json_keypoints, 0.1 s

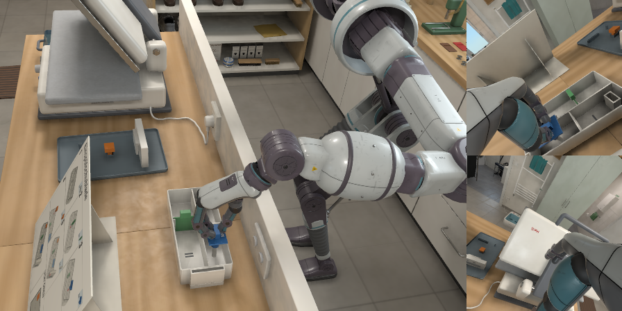R 600 29 476, 0 0 -100, 100 0 0, 119, tips 21 -14 152, 30 130 154, 6 130 155. L 540 698 103, 1 2 -100, -99 -11 -1, 6, tips 22 -44 152, 29 -70 154, 6 -70 154. Base. Camera 638 1474 956, -12 -77 -63, -99 8 9
{"right": {"points": [600.6, 28.9, 595.9, 530.9, 29.3, 476.1, 669.9, 29.3, 475.8], "thumb": [21.3, -13.6, 151.9], "index": [29.9, 129.6, 153.6], "middle": [5.8, 130.3, 154.5]}, "left": {"points": [538.9, 695.3, 223.0, 527.4, 696.6, 102.9, 553.2, 699.3, 103.3], "thumb": [21.6, -44.0, 152.4], "index": [29.1, -70.3, 153.9], "middle": [5.7, -70.1, 153.9]}, "base": [0.0, 0.0, 0.000]}

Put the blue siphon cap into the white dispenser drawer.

{"right": {"points": [600.7, 28.8, 595.7, 531.0, 29.2, 475.8, 670.0, 29.2, 475.5], "thumb": [21.2, -13.5, 151.9]}, "left": {"points": [538.8, 695.3, 218.0, 530.4, 696.9, 97.9, 550.3, 699.0, 98.2], "thumb": [24.7, -69.9, 142.4], "index": [29.1, -54.2, 147.0], "middle": [6.4, -61.2, 149.9]}, "base": [0.0, -0.2, 0.000]}
